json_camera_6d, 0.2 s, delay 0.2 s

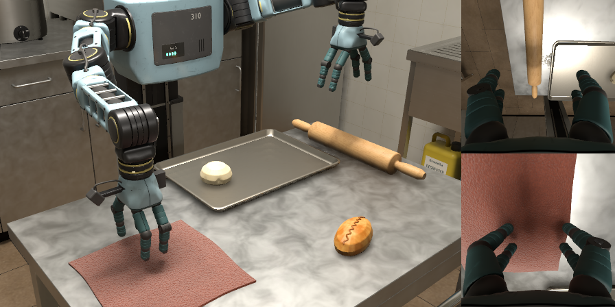R -162 154 973, 0 91 42, -60 -34 72, 73, tips 19 -45 131, 19 45 131, -19 45 131, -19 -45 131. L 280 -182 1301, 0 90 43, -78 26 -57, 112, tips 19 66 131, 19 -66 131, -19 -66 131, -19 66 131. Camera 589, 0 -90 -43
{"right": {"position": [-0.162, 0.154, 0.973], "rotation": [-0.798, 0.254, -0.547, -0.603, -0.341, 0.721], "gripper": 0.073, "thumb": [0.019, -0.045, 0.131], "index": [0.019, 0.045, 0.131], "middle": [-0.019, 0.045, 0.131], "ring": [-0.019, -0.045, 0.131]}, "left": {"position": [0.280, -0.182, 1.301], "rotation": [0.625, 0.337, -0.705, -0.781, 0.264, -0.566], "gripper": 0.112, "thumb": [0.019, 0.066, 0.131], "index": [0.019, -0.066, 0.131], "middle": [-0.019, -0.066, 0.131], "ring": [-0.019, 0.066, 0.131]}}

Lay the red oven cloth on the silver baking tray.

{"right": {"position": [-0.158, 0.160, 0.975], "rotation": [-0.798, 0.249, -0.549, -0.603, -0.336, 0.724], "gripper": 0.073, "thumb": [0.019, -0.045, 0.131], "index": [0.019, 0.045, 0.131], "middle": [-0.019, 0.044, 0.131], "ring": [-0.019, -0.044, 0.131]}, "left": {"position": [0.280, -0.182, 1.301], "rotation": [0.625, 0.336, -0.705, -0.781, 0.263, -0.566], "gripper": 0.112, "thumb": [0.019, 0.066, 0.131], "index": [0.019, -0.066, 0.131], "middle": [-0.019, -0.066, 0.131], "ring": [-0.019, 0.066, 0.131]}}
